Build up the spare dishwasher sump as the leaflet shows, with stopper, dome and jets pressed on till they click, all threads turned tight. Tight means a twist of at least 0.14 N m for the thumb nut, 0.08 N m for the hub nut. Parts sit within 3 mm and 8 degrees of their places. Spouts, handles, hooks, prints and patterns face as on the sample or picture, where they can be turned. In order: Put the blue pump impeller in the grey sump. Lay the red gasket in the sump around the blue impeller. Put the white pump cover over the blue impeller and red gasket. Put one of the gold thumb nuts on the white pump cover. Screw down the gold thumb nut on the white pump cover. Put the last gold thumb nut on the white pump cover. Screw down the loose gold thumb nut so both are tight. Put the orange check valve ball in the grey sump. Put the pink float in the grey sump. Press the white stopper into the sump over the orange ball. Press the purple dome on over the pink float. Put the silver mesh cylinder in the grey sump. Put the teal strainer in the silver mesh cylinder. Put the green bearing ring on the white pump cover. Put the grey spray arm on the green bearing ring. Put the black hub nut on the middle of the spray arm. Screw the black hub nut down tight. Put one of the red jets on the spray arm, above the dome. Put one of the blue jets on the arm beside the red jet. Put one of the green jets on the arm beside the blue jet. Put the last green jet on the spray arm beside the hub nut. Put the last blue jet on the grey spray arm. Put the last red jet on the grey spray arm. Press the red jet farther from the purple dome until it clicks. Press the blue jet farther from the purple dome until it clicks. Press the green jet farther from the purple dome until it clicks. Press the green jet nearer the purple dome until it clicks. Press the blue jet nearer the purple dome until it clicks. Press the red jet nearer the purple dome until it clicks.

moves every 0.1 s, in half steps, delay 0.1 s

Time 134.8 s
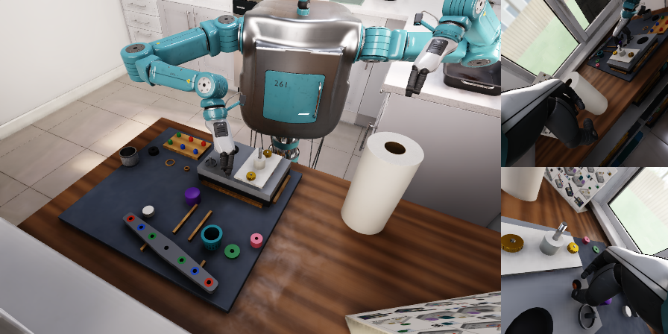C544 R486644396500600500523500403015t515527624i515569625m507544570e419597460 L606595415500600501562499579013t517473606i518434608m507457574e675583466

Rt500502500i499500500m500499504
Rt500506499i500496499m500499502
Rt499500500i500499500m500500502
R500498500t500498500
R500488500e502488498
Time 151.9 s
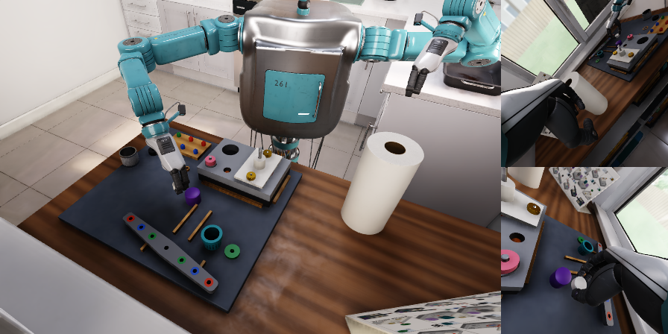C544 R460641380499600500545500411023t516527624i524565625m506565625e415594465 L606595415500600501562499579013t517473606i518434608m507457574e675583466

R572478542502536498500e500482498
R572480542502536498500
R570480542500536498500
R570482540500538498500
R565488539500536498500
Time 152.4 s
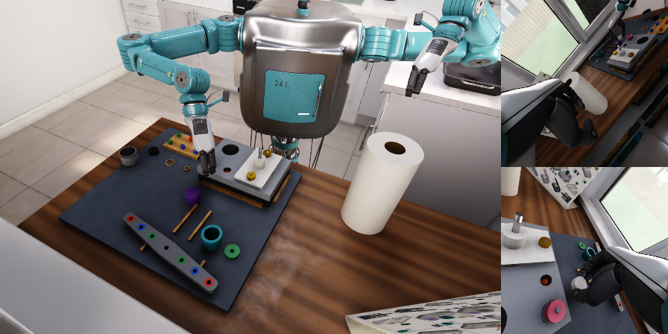C544 R478636391500600500513500401023t516527624i524565625m506565625e417591461 L606595415500600501562499579013t517473606i518434608m507457574e675583466

R559500535500532500500
R538518523502520500500
R517530511502510500500t500511497
R504524504
hold
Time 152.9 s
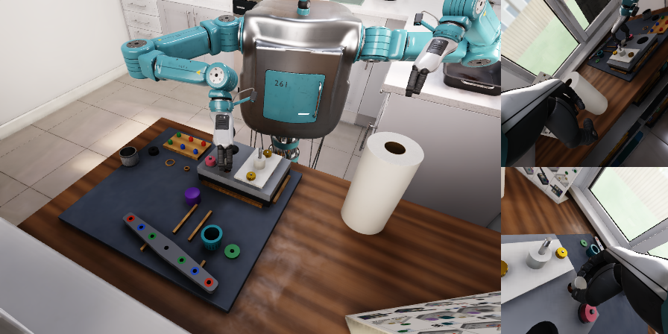C544 R487640396500600500497500400022t515527624i524565625m506565625e422593455 L606595415500600501562499579013t517473606i518434608m507457574e675583466

hold
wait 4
R500502500
R500508500
R498512500
R498512498
